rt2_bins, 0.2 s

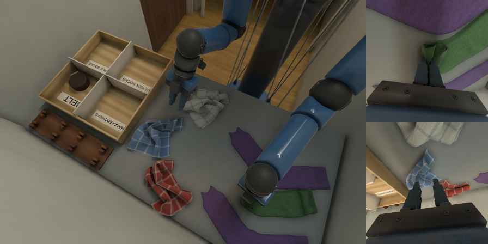R 389 -295 146, 40 -9 -91, 23 97 0, 30. L 576 58 26, 9 21 -97, 38 89 23, 8. Base. Camera 660 -139 731, -33 -17 -93, -36 93 -4

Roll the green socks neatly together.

0 128 128 128 128 128 128 173 128 125 135 119 132 132 236 128 128 128
